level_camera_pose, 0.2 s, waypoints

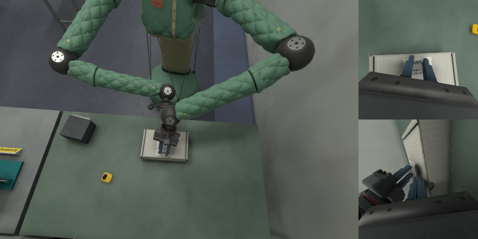R -53 852 296, -4 37 -93, 1 93 37, 0. L -55 850 201, -18 82 -54, -95 0 31, 23. Base. Camera 922, 2 92 40, 100 -2 0
R487713324496537407501593537000 L486712300482582446405500531023 B500500500

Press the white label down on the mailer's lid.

L486713300482582446405500531023
